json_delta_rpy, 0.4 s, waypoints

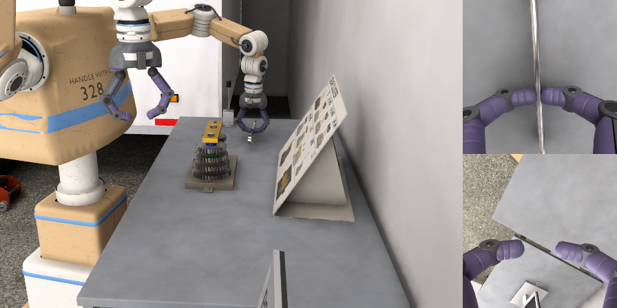R 302 -246 291, 0 0 -100, 76 65 0, 28, tips 0 -23 130, 0 22 131. L 363 506 25, 0 0 -100, -99 -11 0, 0, tips 0 7 130, 0 -9 130. Base. Camera 679 -1048 562, -23 90 -36, 97 25 1

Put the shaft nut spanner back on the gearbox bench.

{"right": {"position": {"x": -0.1, "y": -0.8, "z": -0.2}, "rotation": {"roll": -0.1, "pitch": 0.2, "yaw": 0.6}, "index": {"index_x": 0.0, "index_y": -0.1, "index_z": 0.1}}, "left": {"position": {"x": -1.2, "y": 1.2, "z": -22.8}, "rotation": {"roll": 0.0, "pitch": 0.1, "yaw": 3.8}, "thumb": {"thumb_x": 0.0, "thumb_y": -12.6, "thumb_z": -10.5}, "index": {"index_x": 0.0, "index_y": 16.9, "index_z": -10.2}}}
